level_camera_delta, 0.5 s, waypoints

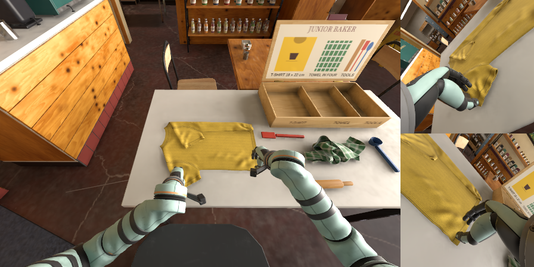R 221 552 268, -1 100 0, 2 0 100, 28, tips 12 20 104, 18 60 106, 3 60 105. L -72 554 187, 0 100 0, 14 0 -99, 28, tips 12 -19 105, 18 -59 105, 3 -60 105. Base. Head 0 46. Camera 1355, 0 80 60, 100 0 0

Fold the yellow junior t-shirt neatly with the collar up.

R502505496500500500494t501505499i500496500m500498500 L499505499500499500493t501494499i500504499m500501500 B500500500
